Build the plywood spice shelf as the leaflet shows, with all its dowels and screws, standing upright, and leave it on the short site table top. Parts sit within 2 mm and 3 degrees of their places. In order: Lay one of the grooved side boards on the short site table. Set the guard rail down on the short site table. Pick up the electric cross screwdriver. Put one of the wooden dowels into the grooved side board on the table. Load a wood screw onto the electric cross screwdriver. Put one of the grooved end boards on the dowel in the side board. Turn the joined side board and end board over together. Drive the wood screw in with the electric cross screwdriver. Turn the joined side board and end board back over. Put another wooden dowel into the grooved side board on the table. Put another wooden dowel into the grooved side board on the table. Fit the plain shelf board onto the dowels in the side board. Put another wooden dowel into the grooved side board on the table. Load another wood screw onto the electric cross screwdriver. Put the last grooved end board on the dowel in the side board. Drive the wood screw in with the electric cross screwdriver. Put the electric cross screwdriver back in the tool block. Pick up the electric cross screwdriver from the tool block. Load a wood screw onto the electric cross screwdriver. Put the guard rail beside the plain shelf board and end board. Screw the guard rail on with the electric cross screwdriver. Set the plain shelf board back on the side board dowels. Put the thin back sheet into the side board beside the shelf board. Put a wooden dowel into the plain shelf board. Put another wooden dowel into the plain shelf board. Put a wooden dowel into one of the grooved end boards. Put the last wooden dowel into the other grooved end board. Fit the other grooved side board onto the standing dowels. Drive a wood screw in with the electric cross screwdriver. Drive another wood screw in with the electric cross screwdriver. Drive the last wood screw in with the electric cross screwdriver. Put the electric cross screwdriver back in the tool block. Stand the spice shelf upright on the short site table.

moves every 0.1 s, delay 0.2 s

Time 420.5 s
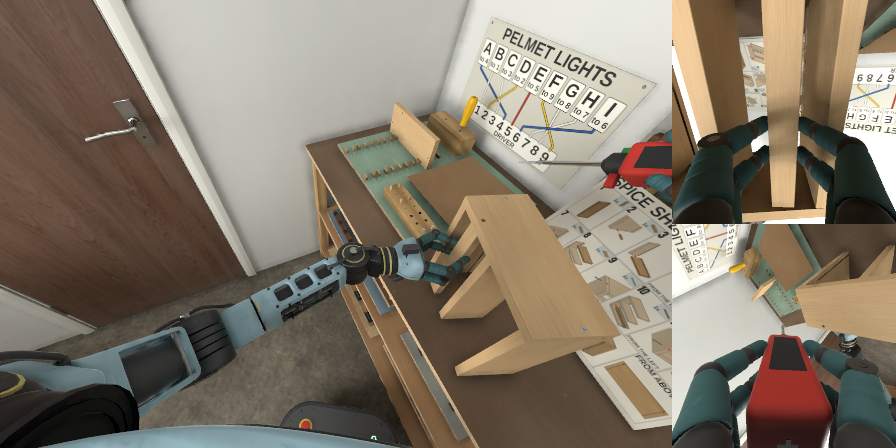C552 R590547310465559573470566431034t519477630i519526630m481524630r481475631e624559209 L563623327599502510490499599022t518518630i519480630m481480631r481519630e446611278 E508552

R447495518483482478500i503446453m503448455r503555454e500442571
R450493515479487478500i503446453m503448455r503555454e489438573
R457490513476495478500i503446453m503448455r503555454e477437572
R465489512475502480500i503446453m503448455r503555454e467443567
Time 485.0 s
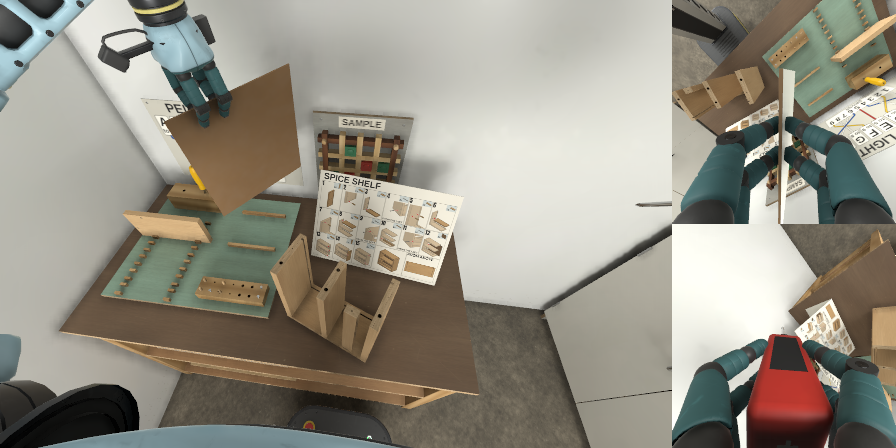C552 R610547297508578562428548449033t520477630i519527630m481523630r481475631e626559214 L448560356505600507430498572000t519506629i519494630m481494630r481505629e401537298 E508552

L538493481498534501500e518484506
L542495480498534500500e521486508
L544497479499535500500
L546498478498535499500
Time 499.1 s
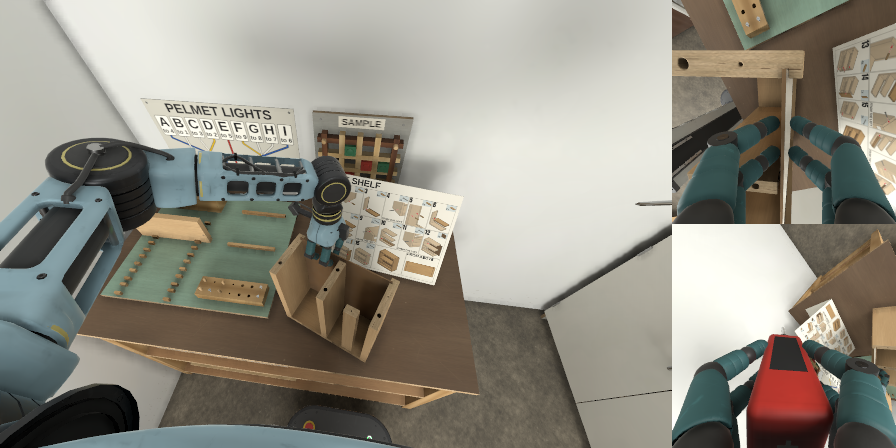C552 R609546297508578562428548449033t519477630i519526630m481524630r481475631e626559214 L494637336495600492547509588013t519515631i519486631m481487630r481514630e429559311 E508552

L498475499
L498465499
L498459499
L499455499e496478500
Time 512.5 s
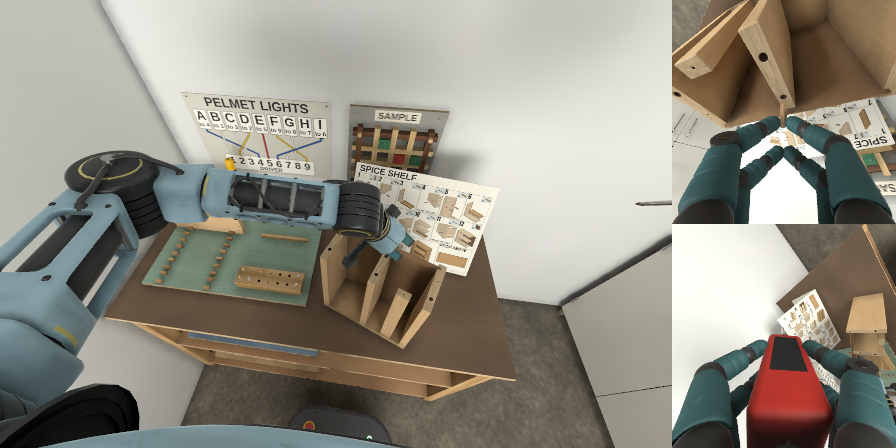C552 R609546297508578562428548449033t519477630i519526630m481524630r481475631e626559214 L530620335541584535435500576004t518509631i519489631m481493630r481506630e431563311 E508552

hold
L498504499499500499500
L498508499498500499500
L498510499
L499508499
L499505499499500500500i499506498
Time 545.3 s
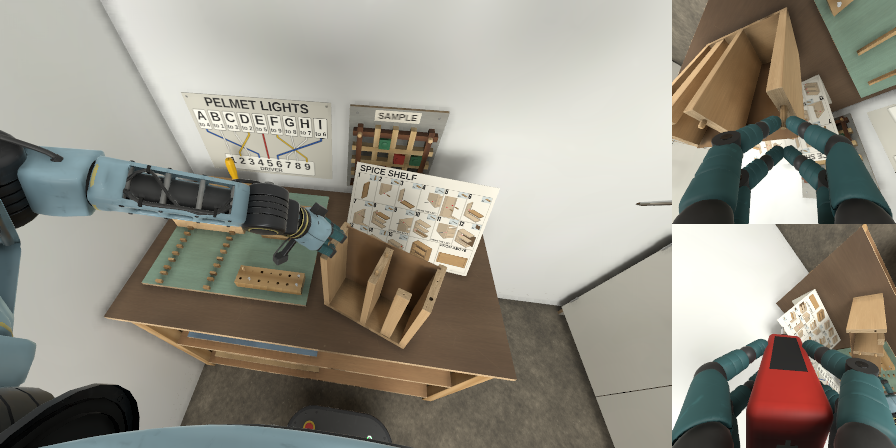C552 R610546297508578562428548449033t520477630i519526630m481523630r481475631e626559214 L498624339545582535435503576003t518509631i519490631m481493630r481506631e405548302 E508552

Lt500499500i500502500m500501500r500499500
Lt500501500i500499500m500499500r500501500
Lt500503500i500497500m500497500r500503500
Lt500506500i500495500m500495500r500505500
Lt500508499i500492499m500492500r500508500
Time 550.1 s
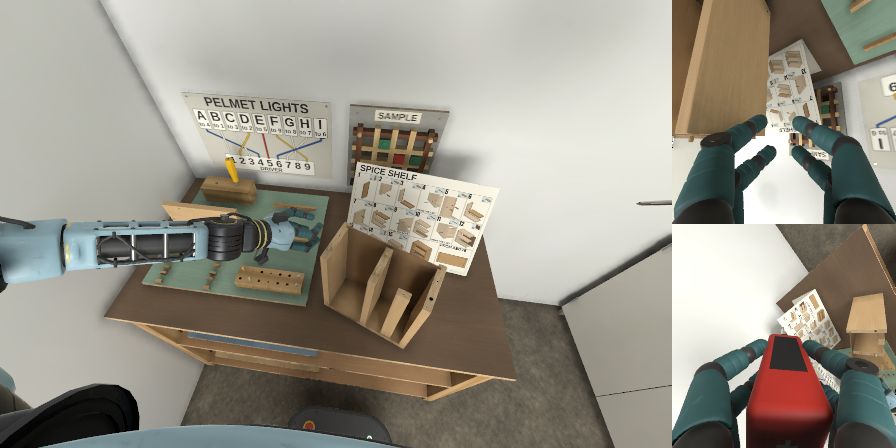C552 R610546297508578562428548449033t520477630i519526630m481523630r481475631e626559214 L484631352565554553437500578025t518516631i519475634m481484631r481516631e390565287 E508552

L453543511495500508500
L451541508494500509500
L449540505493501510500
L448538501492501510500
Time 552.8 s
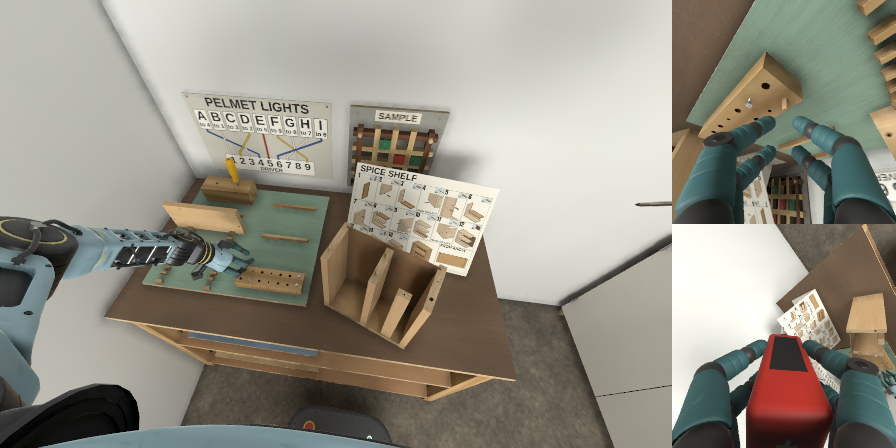C552 R610547297508578562428548449033t520477630i519526630m481523630r481475631e626559213 L429682357543584533439500579016t518516631i519484631m481484631r481516631e400574293 E508552

L499510499
hold
hold
hold
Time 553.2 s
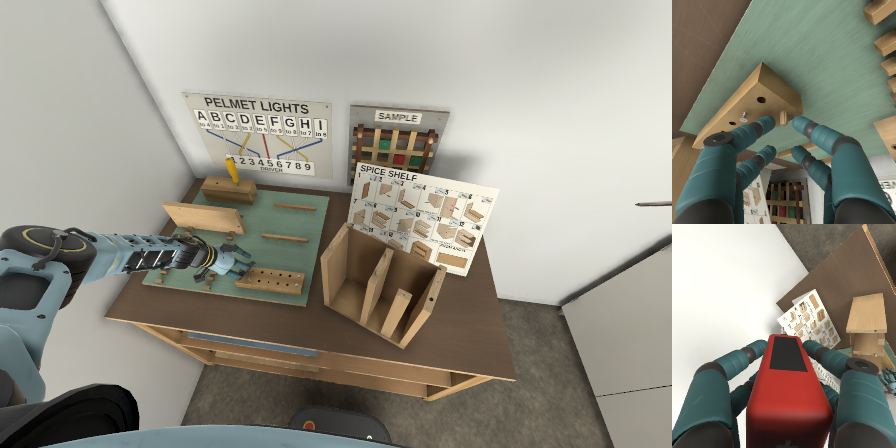C552 R610547297508578562428548449033t520477630i519526630m481523630r481475631e626559213 L429686357543584533439500580016t518516631i519484631m481484631r481516631e403579293 E508552

hold
hold
hold
hold
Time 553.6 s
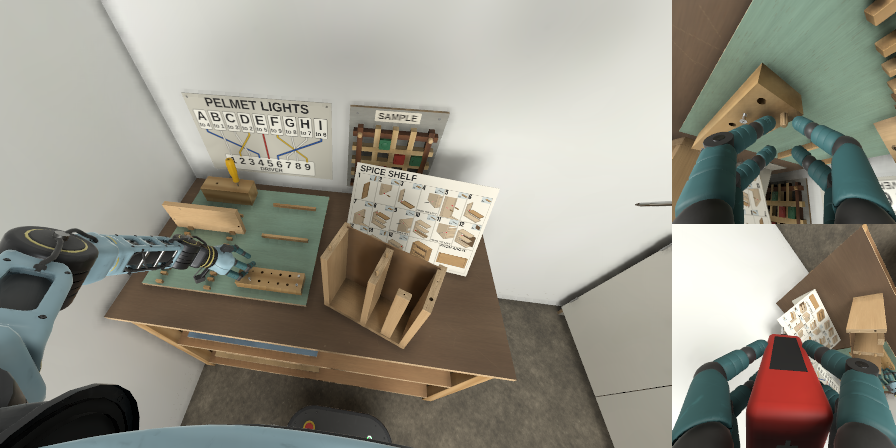C552 R610547297508578562428548449033t520477630i519526630m481523630r481475631e626559213 L429687358543584533439500580016t518516631i519484631m481484631r481516631e403579293 E508552

hold
Lt500500499
Lt500497499i500502500m500502500r500498500
Lt500495500i500505500m500504500r500495500
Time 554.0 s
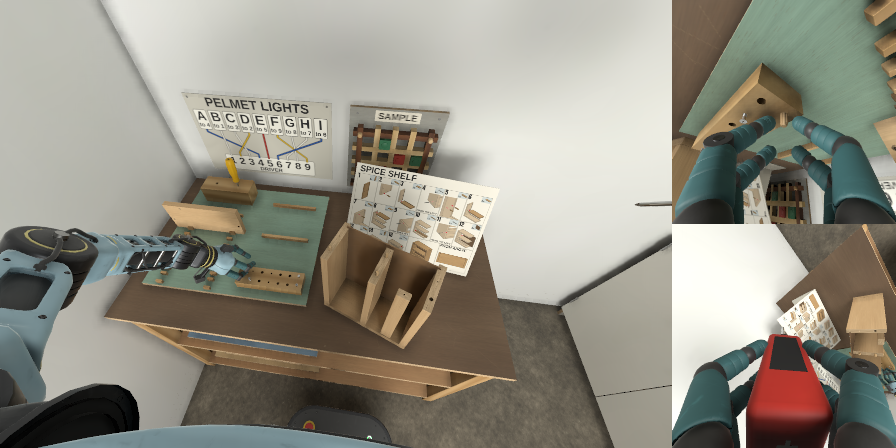C552 R610547297508578562428548449033t520477630i519526630m481523630r481475631e626559213 L428687358543584533439500580016t518516631i519484631m481484631r481516631e403579293 E508552

Lm500504500
Lt500496500i500505500m500504500r500495500
L500500499t500495500i500505500m500504500r500495500
Lt500495500i500505500m500504500r500495500
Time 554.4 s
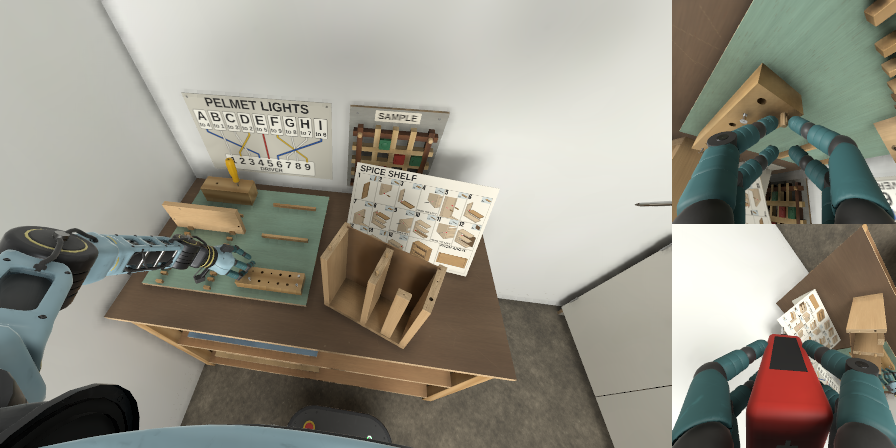C552 R610547297508578562428548449033t520477630i519526630m481523630r481475631e626559213 L428687358543584533439500579008t518512631i519487631m481487631r481513631e403579293 E508552

Lt500501500i500501500m500504500r500495500
Lm500504500r500495500
Lt500501499i500500499m500504500
Lt500497499i500503499m500501499r500499499
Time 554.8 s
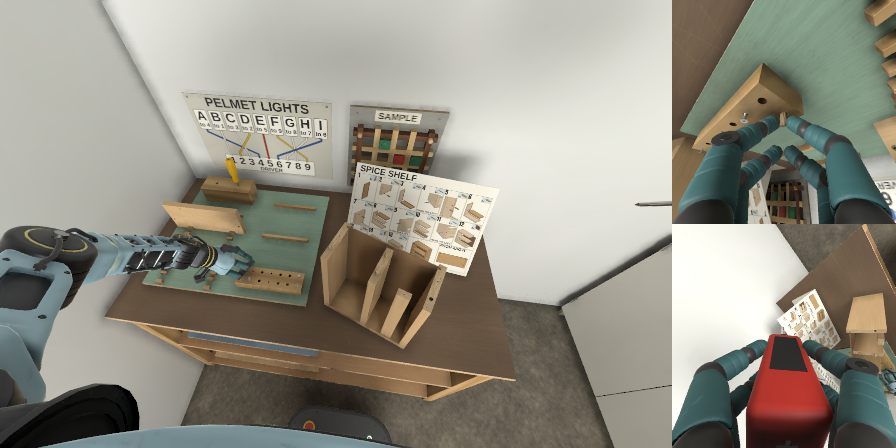C552 R610547297508578562428548450033t520477630i519526630m481523630r481475631e626559214 L429686358543584533439500579005t518510632i519488632m481491631r481508631e403579294 E508552

Lt500494498i500508497m500506497r500494497
Lt500492497i500512495m500509495r500491495
Lt500494498i500511496m500508496r500492496
Lt500497499i500507498m500504498r500496498
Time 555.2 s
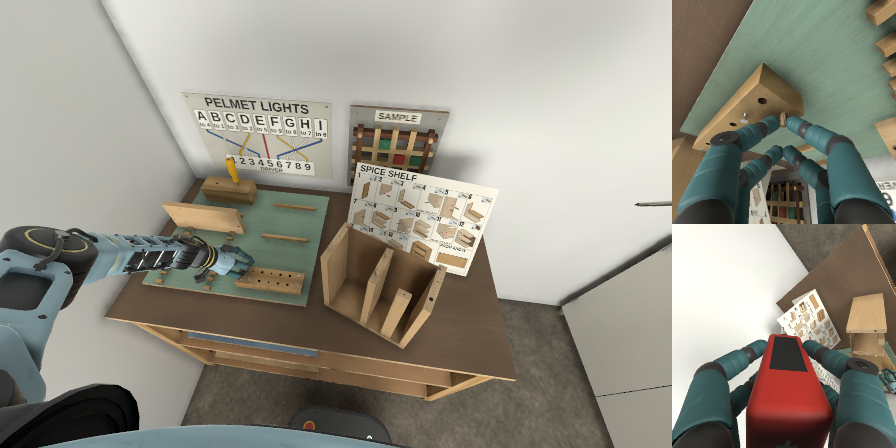C552 R610547297508578562428548449033t520477630i519526630m481523630r481475631e626559213 L429687357543584533439500580004t518509631i519489631m481493630r481506631e403579293 E508552

Li500506498m500503499r500497499
hold
hold
hold
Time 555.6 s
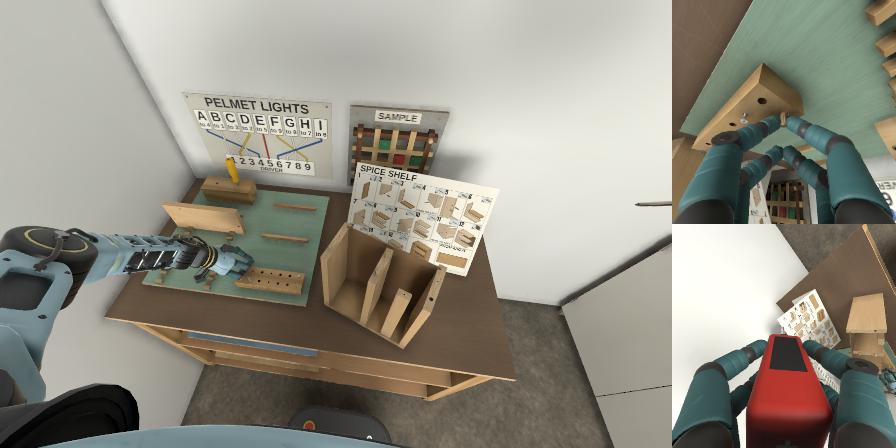C552 R610547297508578562428548449033t520477630i519526630m481523630r481475631e626559213 L429687358543584533439500579004t518509631i519490631m481493630r481506631e403579293 E508552

L499496499
L499492499
L499486499
L501480499
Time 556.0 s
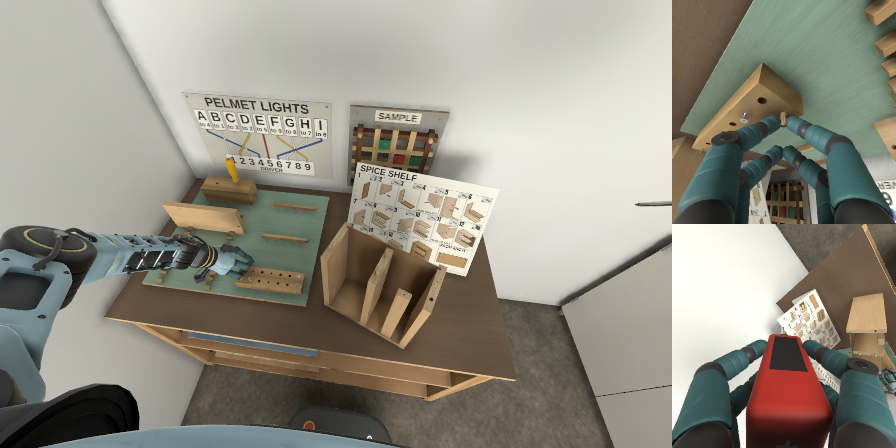C552 R610547297508578562428548449033t520477630i519526630m481523630r481475631e626559213 L429686357543584533439500579004t518509631i519489631m481493630r481506631e403579293 E508552

L505470500502500499500
L511461503505500499500
L523456506510500499500
L535454510515500499500t500496498i500507497m500505498r500495497
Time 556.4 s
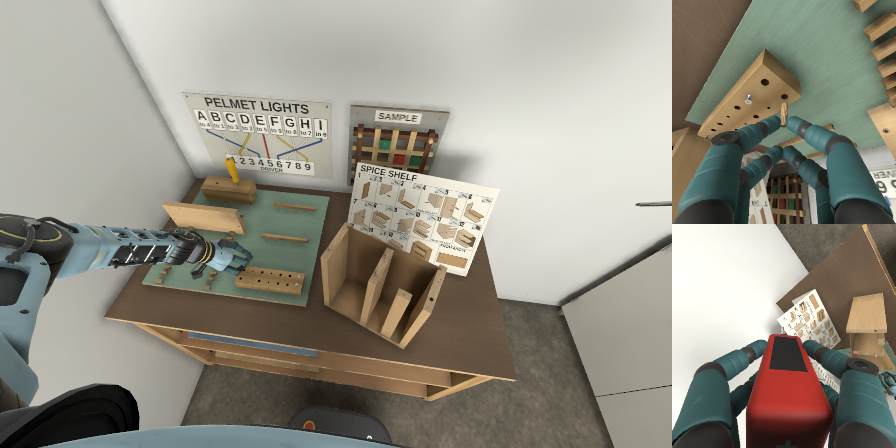C552 R610547297508578562428548449033t520477630i519526630m481523630r481475631e626559213 L430679358543584534439499579004t518509631i519489631m481493630r481506631e399573293 E508552

L543454512518500498500t500495498i500508497m500506497r500494497
L546454513519500498500i500509496m500507497r500493497
L546454512519499498500t500494498i500510496m500508497r500492497
L547455510518499499500i500511496
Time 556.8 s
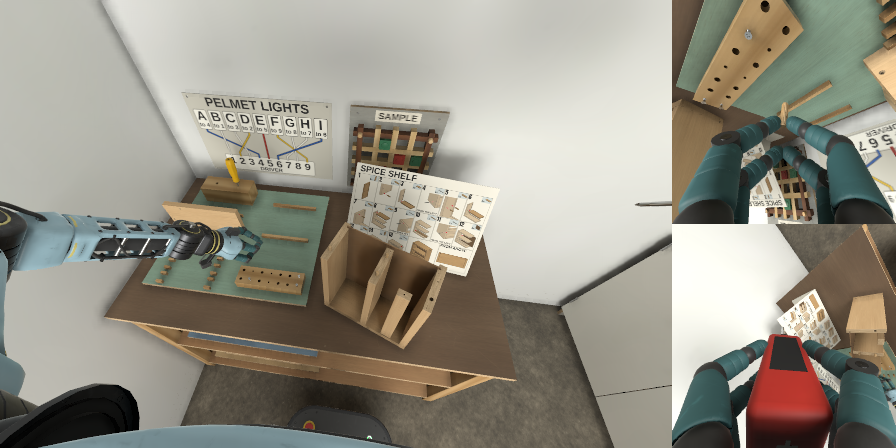C552 R610547297508578562428548449033t520477630i519526630m481523630r481475631e626559213 L441663362543576548439485578004t518509631i519490631m481493630r481505630e394563291 E508552

L548455507517499499500r500492496
L549455505516499499500
L550456502515499499500
L551456499514499500500
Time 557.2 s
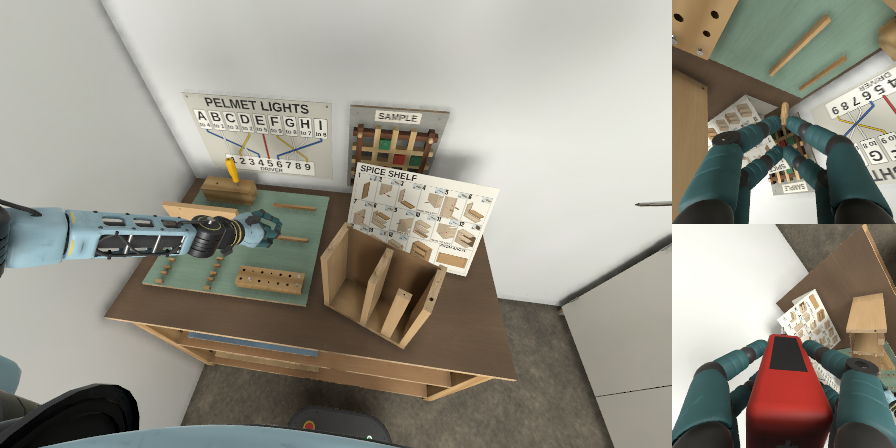C552 R610547297508578562428548449033t520477630i519526630m481523630r481475631e626559213 L458647366543564564438470572003t518509631i519490631m481493630r481505630e393561291 E508552

L552457496512499501500
L551458493511498502500
L551459491509497503500i500509496m500506497r500494497
L551460487508497504500t500495498i500508497
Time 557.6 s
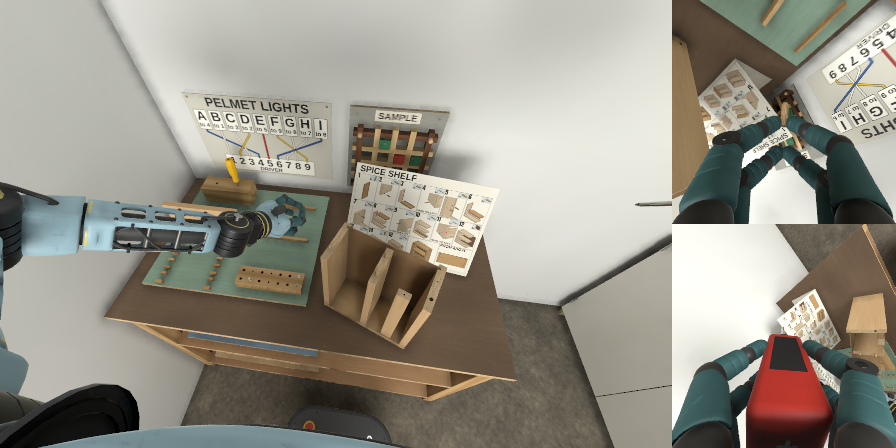C552 R610547297508578562428548449033t520477630i519526630m481523630r481475631e626559213 L475632366541554574437459566003t518509631i519490631m481493630r481505630e396559295 E508552

L552461484507497506500t500497499i500505498m500503499r500497499
L551462480506496508500
L551464477504496508500
L551466473502496508500t500496498i500507497m500504498r500495498e553484523
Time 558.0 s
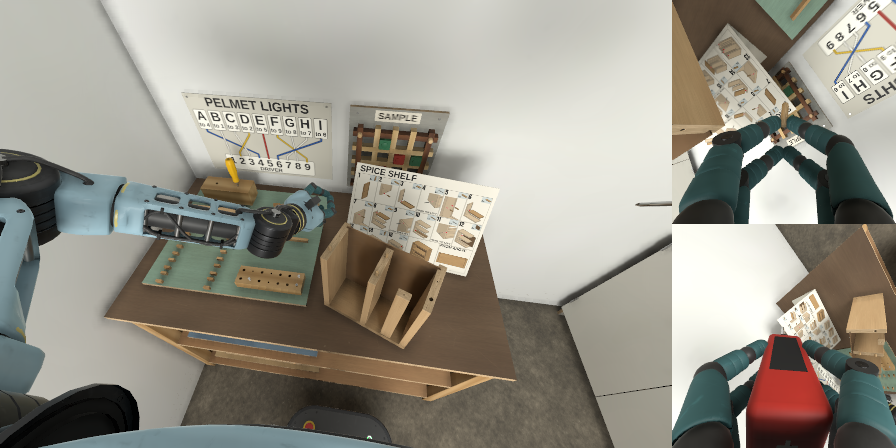C552 R610547297508578562428548450033t520477630i519526630m481523630r481475631e626559213 L493618362535549580437449559004t518510631i519490631m481493630r481506630e406556303 E508552

L552471469499497506500t500495498m500505497r500494497e555486519
Re500497500 L551476465495498505500i500509496m500506497r500493497e555488514
L550483461491499503500i500508497m500505498r500495498e552494509
L548489458488500501500t500497499i500505498m500503499r500497499e547498506
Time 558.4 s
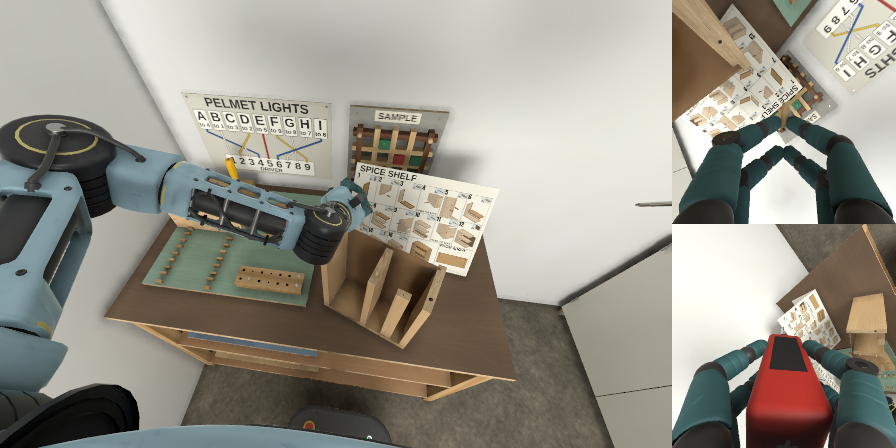C552 R610547297508578562428548450033t520477630i519526630m481523630r481475631e626559213 L509608355528550582439443555004t518510631i519490631m481493630r481506631e423551310 E508552

Re501502503 L546494455485501499500e543501504
L544500453482503497500e537505501
L541506451479505495500t500496498i500507497m500504498r500495498e530511499
L539511451476507494500t500495498i500508497m500505498e524515498
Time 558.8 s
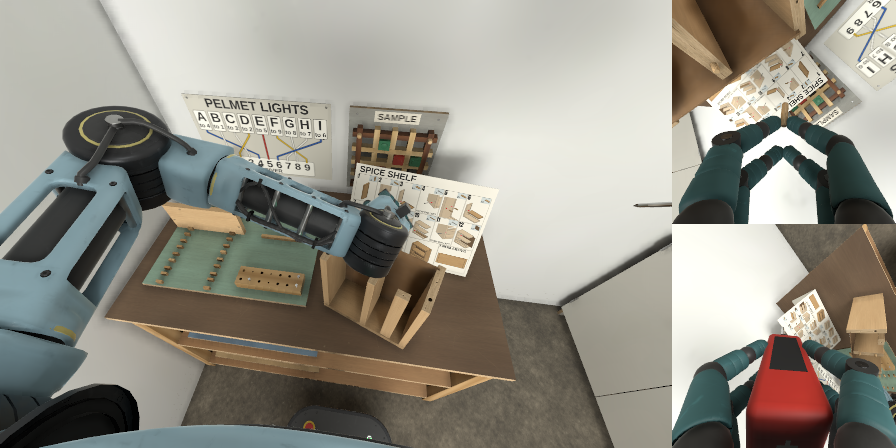C552 R609547297508578562428548450033t520477630i519526630m481523630r481475631e625559213 L526604341526561575440449562004t518510631i519490631m481493630r481506631e439550313 E508552

L536516450474509492500i500509496m500506497r500494497e516518498
L534520451474510491500t500494498i500510496m500507497r500493497
L530524454475509491500m500508497r500492496
L525526460478508492500i500510496
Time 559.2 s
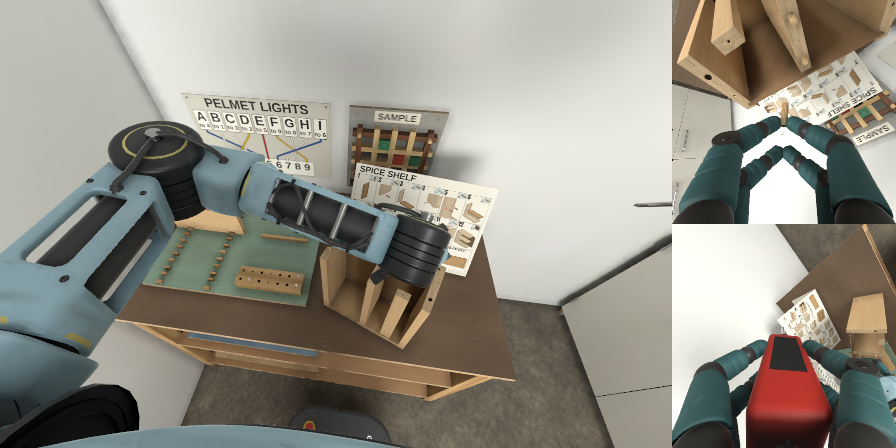C552 R609547297508578562428548449033t520477630i519526630m481523630r481475631e625559214 L543609322536578551443475578003t518509631i519490631m481493630r481505630e449554313 E508552

L516525473485506494500
L507521486
L500514496
Li500509496m500506497r500494497
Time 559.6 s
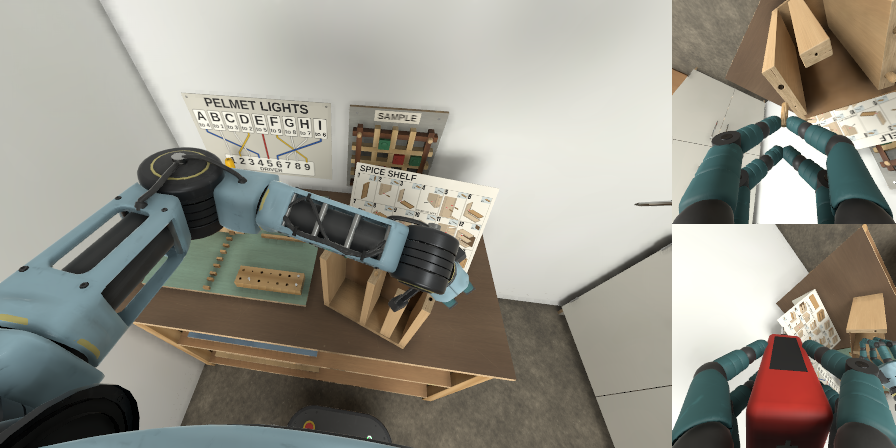C552 R609547297508578562428548449033t520477630i519526630m481523630r481475631e625559214 L552617309546584529449499586003t518509631i519490631m481493630r481505630e452562312 E508552

Lt500497499i500506498m500503499r500497499
Li500505498
hold
hold
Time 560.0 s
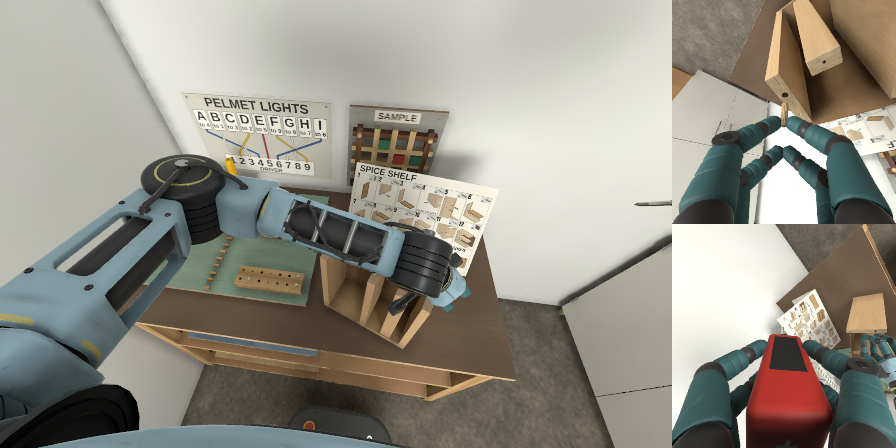C552 R609547297508578562428548449033t520477630i519526630m481523630r481475631e625559214 L552620309547584527450500587004t518510631i519490631m481493631r481506631e452564311 E508552

hold
hold
L498499499
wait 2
L497504499497500498500
L495508500495500497500
L495509500495500497500
L496507500
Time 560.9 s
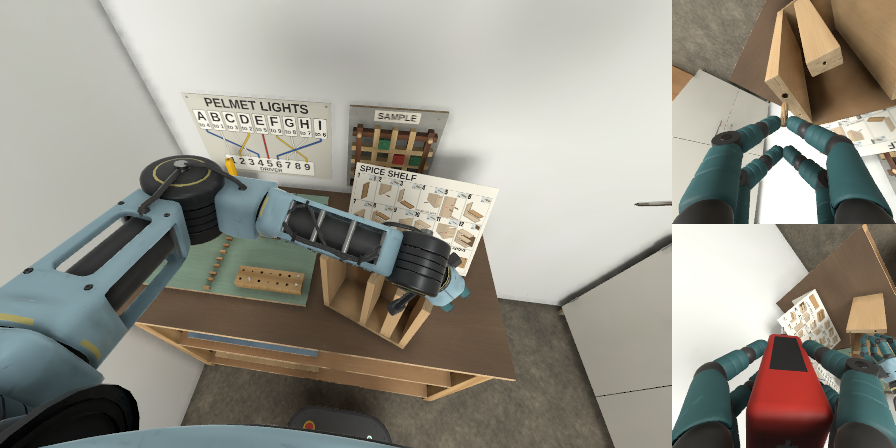C552 R609547297508578562428548449033t520477630i519526630m481523630r481475631e625559214 L551621309548584526450502586004t518510631i519490631m481493631r481506631e451564311 E508552

L498505499
hold
hold
hold
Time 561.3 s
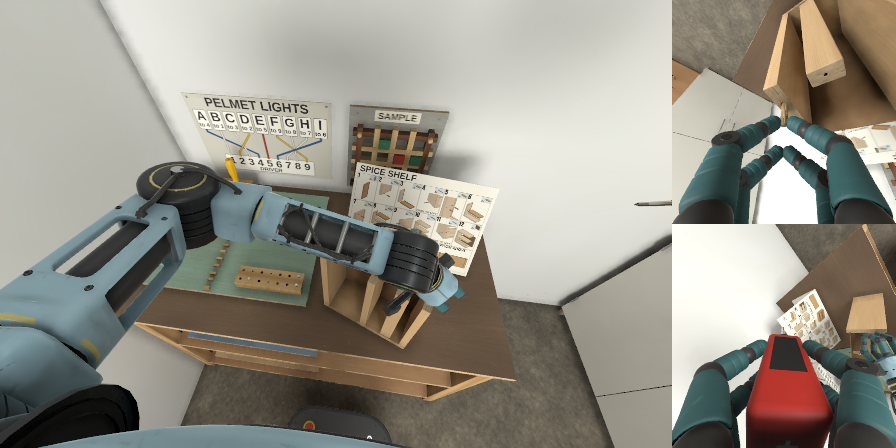C552 R609547297508578562428548449033t520477630i519526630m481523630r481475631e625559214 L551624309550584523450506586004t518510631i519490631m481493631r481506631e449567311 E508552

hold
L498500499
L498501499
hold
hold
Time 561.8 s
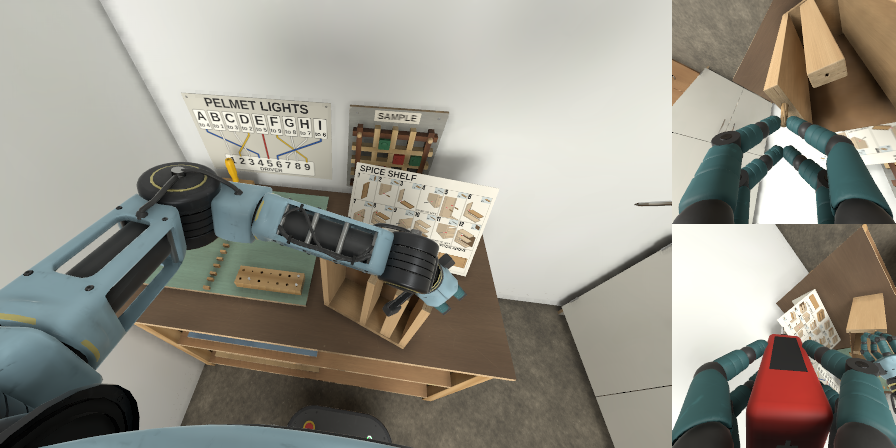C552 R609547297508578562428548449033t520477630i519526630m481523630r481475631e625559214 L551624309550584523450506586004t518510631i519489631m481493631r481506631e449567311 E508552

hold
Lt500498499i500503499m500502499r500498499
Lt501500500i500499500m500499500r500499500
Lt500502500i500498500m500498500r500502500
Lt500505500i500496500m500496500r500505500
Lt500507500i500494500m500493500r500510500
Lt500505500m500493500
Li500498500
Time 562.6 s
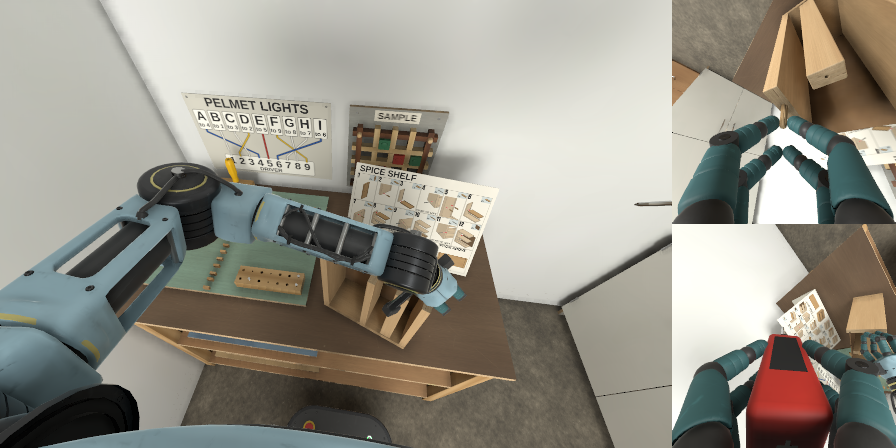C552 R609547297508578562428548449033t520477630i519526630m481523630r481475631e625559214 L551624309549584523450506586007t519511631i519488631m481491631r481507631e449567311 E508552

hold
L499494499
L499485499r500501500
L498481499502500498500
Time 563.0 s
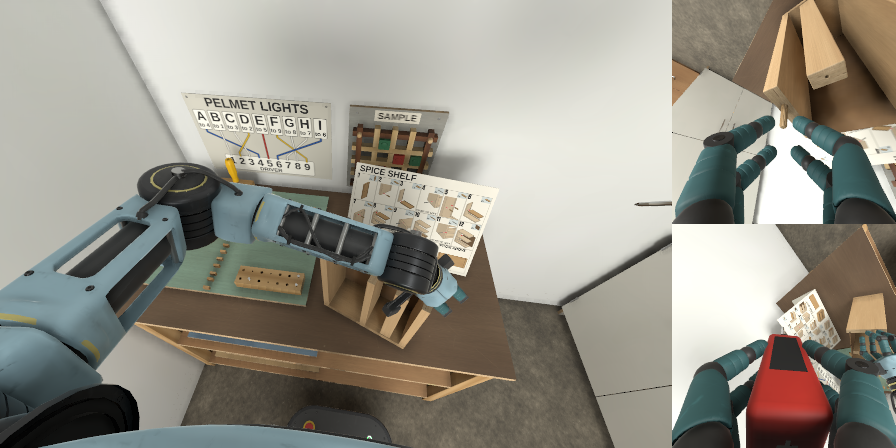C552 R609547297508578562428548449033t520477630i519526630m481523630r481475631e625559214 L551624309550584523450506586017t519516631i519483631m481484631r481516631e449567311 E508552

L496486500504501494500
L494494502509502487500
L491498503513503481500
L490499503516504476500
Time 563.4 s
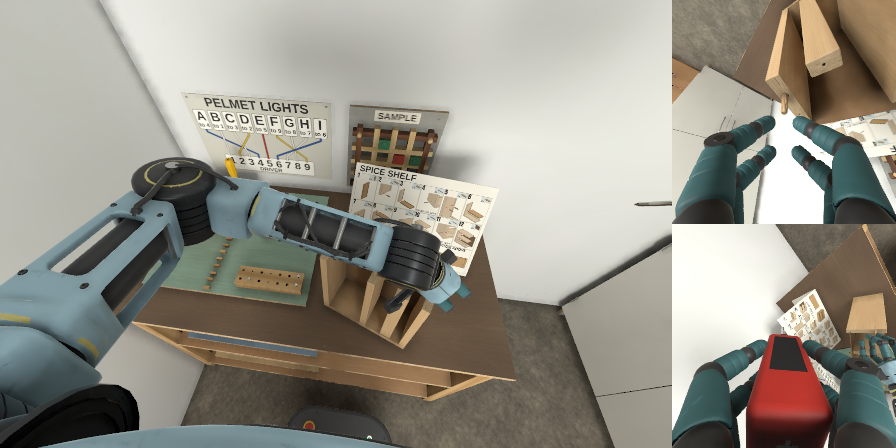C552 R609547297508578562428548449033t520477630i519526630m481523630r481475631e625559214 L551619309552582525450505587017t519516631i519483631m481484631r481516631e447565311 E508552

L489499503517504474500
L491501502514504478500
L493504500
L497508499504501494500
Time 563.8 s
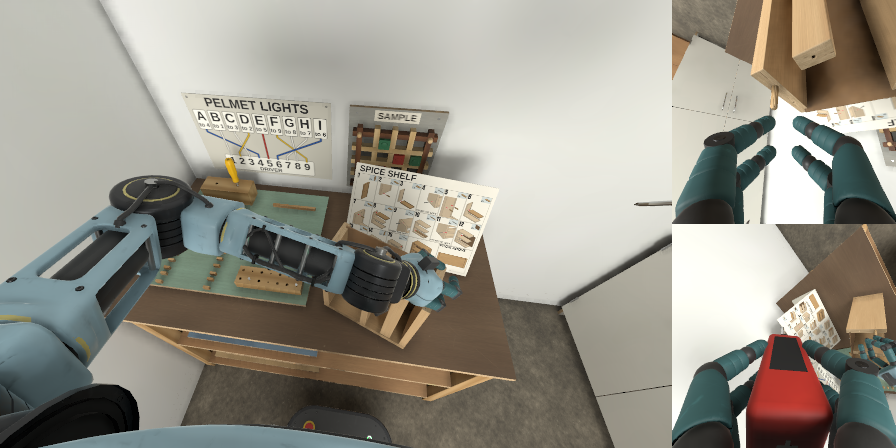C552 R609547297508578562428548449033t520477630i519526630m481523630r481475631e625559214 L549618311571562534455502589017t519517631i519483631m481484631r481517631e436573309 E508552

L499510498
L500510499
L499510499
L498512500i500499500
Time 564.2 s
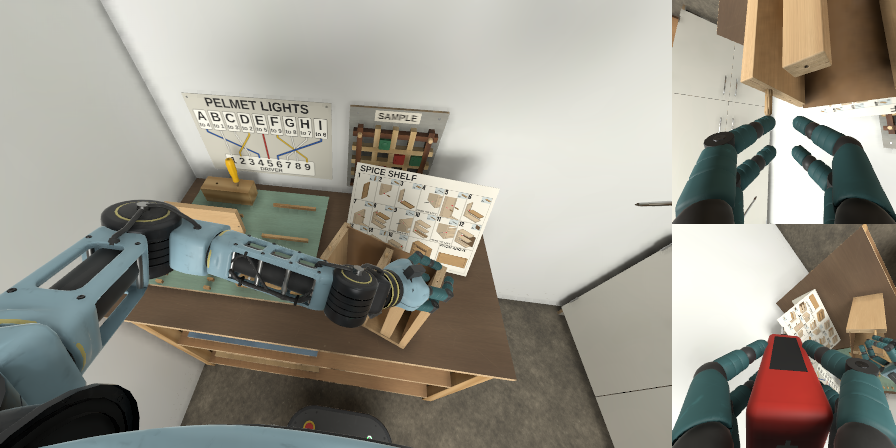C552 R610547297508578562428548449033t520477630i519526630m481523630r481475631e626559214 L548620312578551537457500590017t519517631i519483631m481484631r481517631e431580306 E508552

L498514500
L499515501i500497501
L499517501
L498517501i500496502
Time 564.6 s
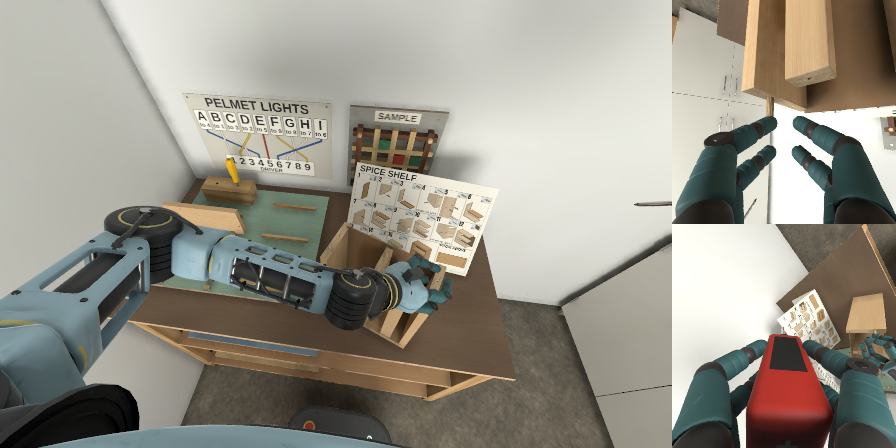C552 R610547297508578562428548450033t520477630i519526630m481523630r481475631e626559214 L548623312579550537457501590015t519517631i519486630m481484631r481517631e431582306 E508552

L498517501i500495503
L498516502i500494503
Li500493504
Li500491504
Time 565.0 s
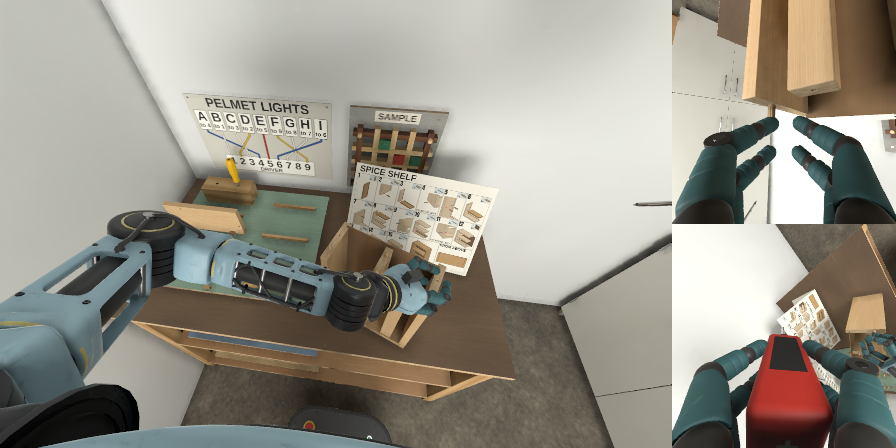C552 R610547297508578563428548450033t520477630i519526630m481523630r481475631e626559215 L549625312579549537457501590013t519517631i519487629m481484631r481517631e431583306 E508552

hold
Li500490505
Li500489505
Li500488505
Li500488505
L498510503501500502500i500487505
L497505504502500503500
L493495505502500504500t500509500i500476504m500491500r500508500
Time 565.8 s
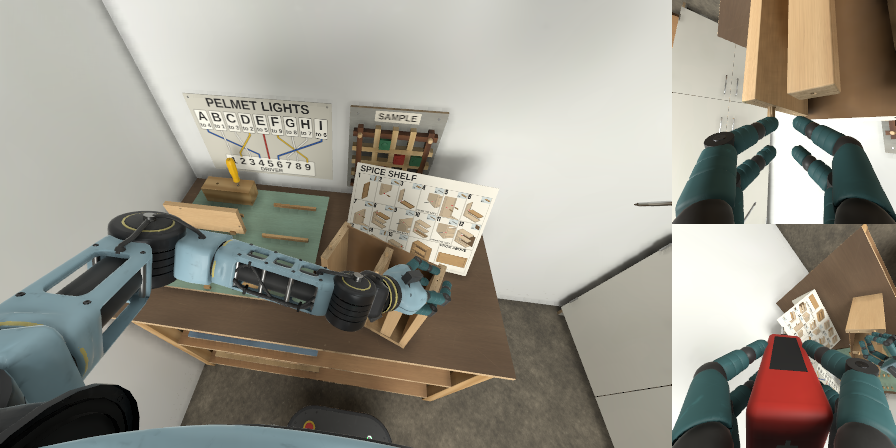C552 R610547297508578563428548450033t520477630i519526630m481523630r481475631e626559215 L549625312579549537457502590014t519517631i519487629m481484631r481517631e432583306 E508552

L489481506501500504500i500476503e494477510
L477473508500500506500t500507500i500478501
L461473512499500508500i500494499r500504500
L446479515497501511500i500508498
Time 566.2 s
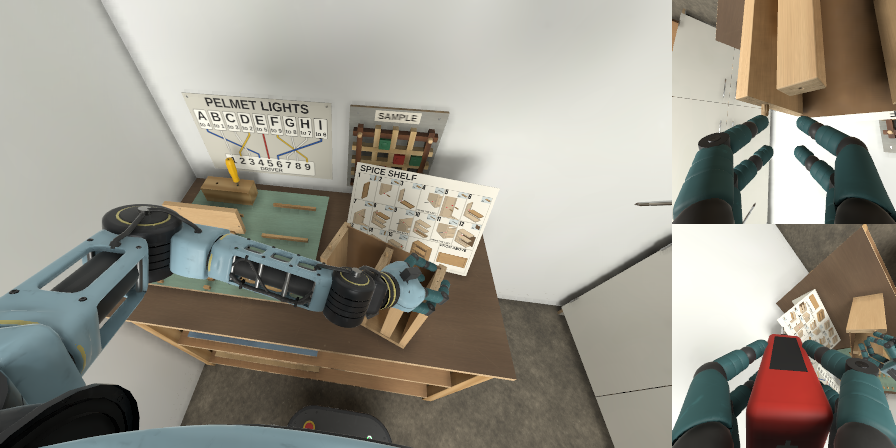C552 R610547297508578562428548449033t520477630i519526630m481523630r481475631e626559214 L547623313577552537457500590036t519523631i519471634m481478631r481521631e430580306 E508552

L439484518496501512500i500512498
L438486519496501513500i500511498
L439487520496501513500
L439488521496501513500
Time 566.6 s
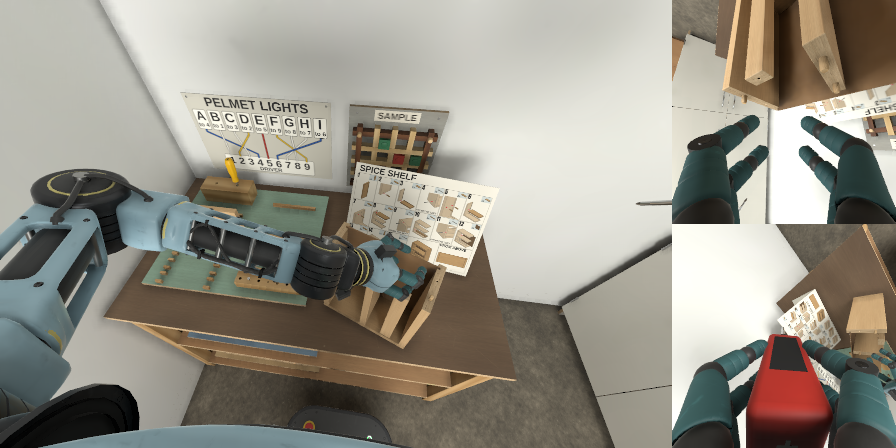C552 R609546297508578563428548450033t520477630i519526630m481523630r481475631e625559214 L531615318571561535458497591040t519525631i519469632m481475631r481525631e417565307 E508552

L439489521496501513500
L438491521496502513500e465464474
L438492520495502512500e467471472
L438494520495502512500
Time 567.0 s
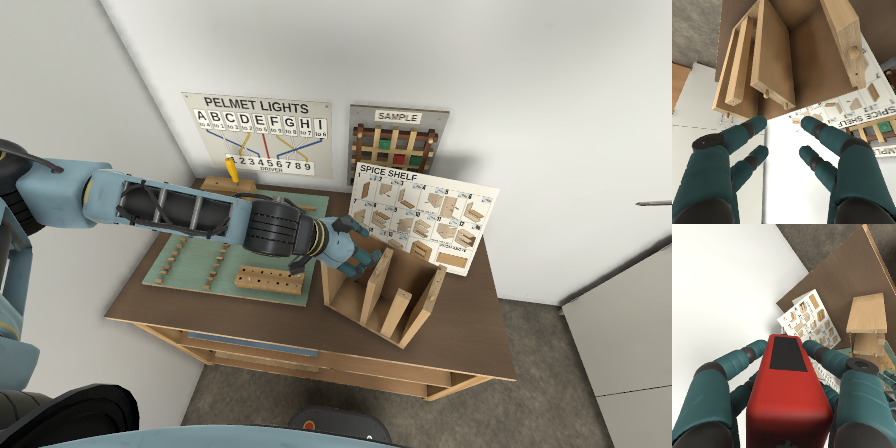C552 R610547297508578562428548449033t520477630i519526630m481523630r481475631e626559214 L510611325562572531460495591034t519525631i519475631m481475631r481525631e403550301 E508552

L438495521495502512500
L438497521496503512500
L438498521496503511500
L438500521495503511500
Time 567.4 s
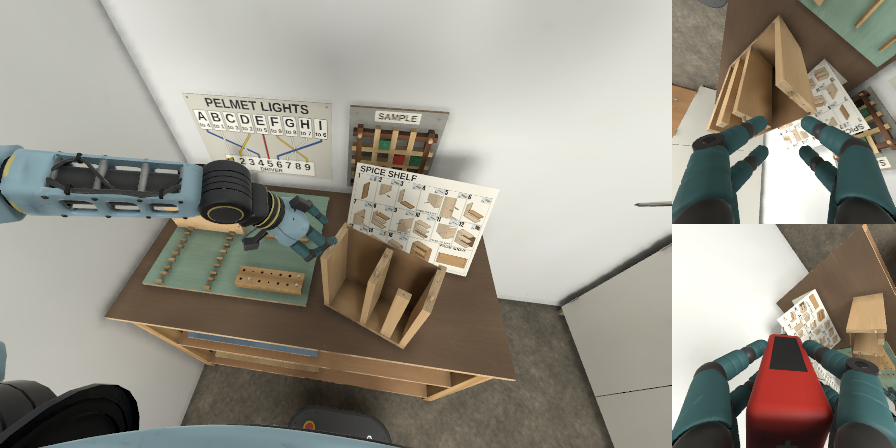C552 R610547297508578562428548449033t520477630i519526630m481523630r481475631e626559214 L489610332552582526462494593034t519525631i519475631m481475631r481525631e392543291 E508552

L437501521495503511500
L437502520495503512500e491501487
L438503520496503512500e494498490
L438504520496503512500
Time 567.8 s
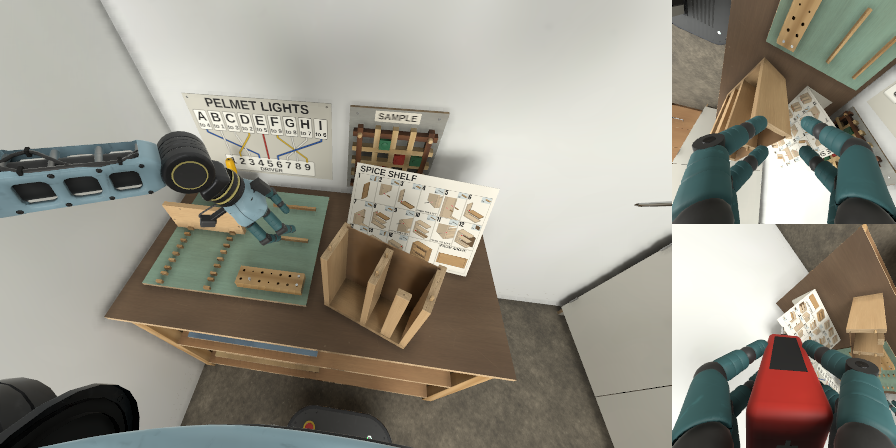C552 R610547297508578562428548449033t520477630i519526630m481523630r481475631e626559214 L468610339542589520467495594034t519525631i519475631m481475631r481525631e385544283 E508552

L438506520495502512500
L438507520495502513500
L439509519495502513500
L439511519495502513500
